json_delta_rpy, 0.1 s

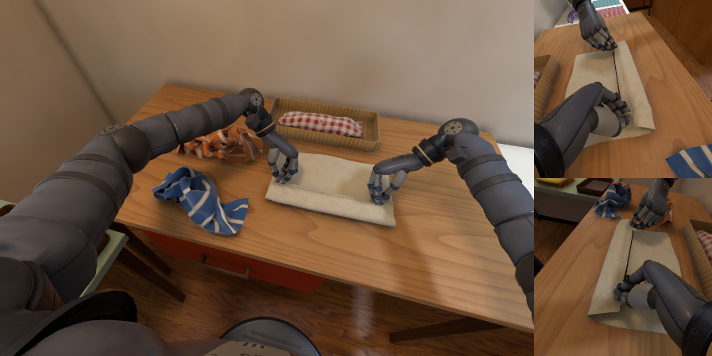R 527 -188 884, -47 0 -88, 14 99 -8, 0, tips 17 44 125, 24 51 126, 8 53 128, -12 47 122, -28 49 109. L 524 88 885, -47 -1 -88, -16 98 8, 0, tips 17 -44 122, 22 -58 125, 4 -57 124, -13 -53 122, -27 -55 109. Base. Head 15 52. Camera 122 19 1407, 60 16 -79, 26 -97 0

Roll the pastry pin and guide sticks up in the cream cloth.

{}
